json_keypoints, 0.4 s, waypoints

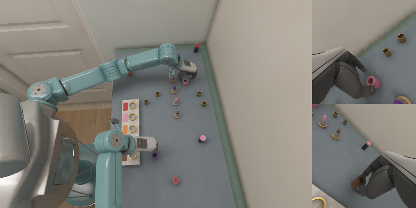R 548 18 92, 1 0 -100, 100 0 1, 9, tips 15 30 124, 15 64 125, 6 44 72. L 756 361 62, 0 0 -100, -98 -17 0, 26, tips 15 -18 124, 15 -75 125, 6 -43 75. Base. Camera 592 -129 799, 0 44 -90, 100 -5 -3
{"right": {"points": [547.0, 17.2, 212.1, 533.5, 17.5, 92.1, 562.1, 17.5, 92.2], "thumb": [15.1, 30.3, 123.8], "index": [15.4, 63.9, 125.0], "middle": [6.3, 43.6, 72.2]}, "left": {"points": [755.8, 361.2, 181.8, 733.1, 357.3, 61.8, 778.3, 365.3, 61.8], "thumb": [14.9, -18.4, 124.2], "index": [15.3, -75.3, 125.3], "middle": [6.3, -43.5, 74.6]}, "base": [0.0, 0.0, 0.000]}

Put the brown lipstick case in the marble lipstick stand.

{"right": {"points": [479.4, 0.1, 200.4, 469.4, 0.0, 80.4, 489.4, -0.1, 80.4], "thumb": [16.1, 44.5, 119.6], "index": [17.4, 49.1, 121.1], "middle": [6.3, 43.7, 67.6]}, "left": {"points": [756.0, 361.3, 182.4, 733.5, 357.4, 62.5, 778.4, 365.4, 62.4], "thumb": [15.1, -18.4, 124.9], "index": [15.3, -75.0, 125.8], "middle": [6.3, -43.5, 74.7]}, "base": [0.0, 0.2, 0.000]}
